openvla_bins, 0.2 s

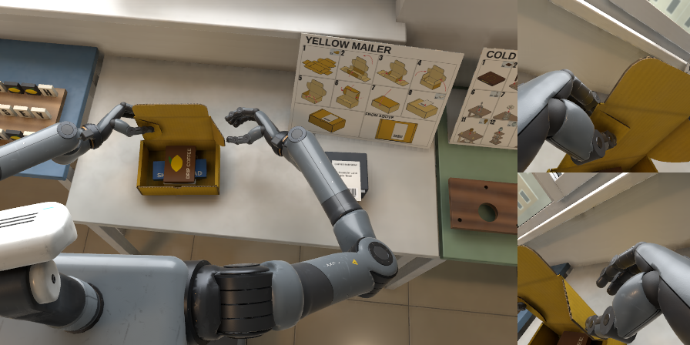R -70 -114 1272, -92 16 35, -1 -93 38, 40, tips 17 18 124, 26 75 125, 6 75 124, -15 75 121. L -286 -128 1273, 90 19 38, -3 93 -38, 2, tips 17 -33 122, 24 -51 124, 6 -51 123, -13 -52 119. Base. Camera 1298, 1 -37 -93

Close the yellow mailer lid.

119 122 131 128 125 119 107 128 128 128 128 128 128 128 128 128 128 128 128 128 128 128 128 128 128 0 128 128 128 128 128 128 128 128 128 128 128 128 128 128 128
